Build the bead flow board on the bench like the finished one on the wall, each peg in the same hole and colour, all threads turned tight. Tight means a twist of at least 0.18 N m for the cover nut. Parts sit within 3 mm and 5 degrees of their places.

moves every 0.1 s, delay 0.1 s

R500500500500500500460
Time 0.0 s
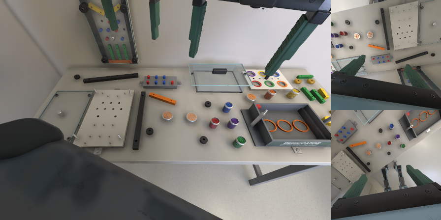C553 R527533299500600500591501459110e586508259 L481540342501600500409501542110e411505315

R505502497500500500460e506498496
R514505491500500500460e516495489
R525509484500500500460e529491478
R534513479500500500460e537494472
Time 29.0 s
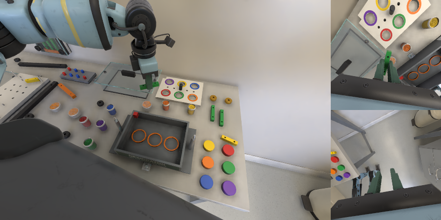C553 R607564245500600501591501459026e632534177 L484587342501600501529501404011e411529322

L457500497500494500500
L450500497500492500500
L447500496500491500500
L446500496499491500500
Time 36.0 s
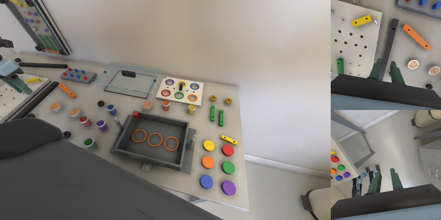C553 R607565246500600501591501459026e633534177 L368593341499600501597501474026e356545266

hold
hold
hold
L499512500
L499524500e500503499
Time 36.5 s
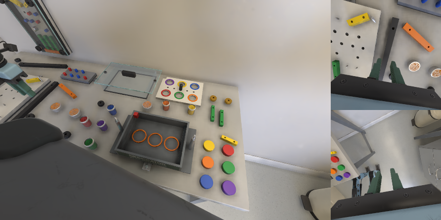C553 R607565246500600501591501459026e633534177 L369596341500600501597500474026e356545266

L499527499e500504499
L499520500e500502500
L500510500e500500500
L500503500e500500500
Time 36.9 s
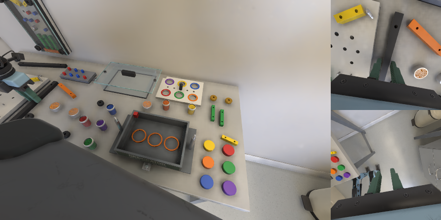C553 R607564245500600501591501459026e633534177 L369605341500600501597500474026e356545265

Le500500499
hold
hold
L500501500500500500484
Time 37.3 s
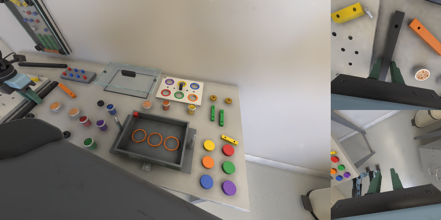C553 R607564245500600501591501459026e633534177 L369606341500600501597500474026e356545265

hold
L500500500
hold
L500498500
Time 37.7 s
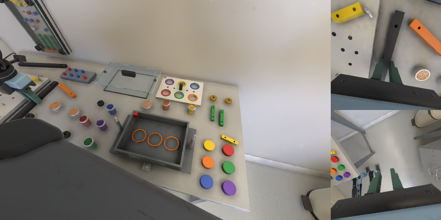C553 R607564245500600501591501459026e633534177 L369606341500600501597500474017e356545265

L500491500
L500481500
L500470500
L498463501
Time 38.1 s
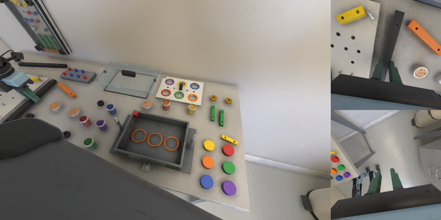C553 R607564245500600501591501459026e633534177 L368602341500600501597500474017e356545265

L489464505
L478471509e503499510
L473488510e503501509
L475504509
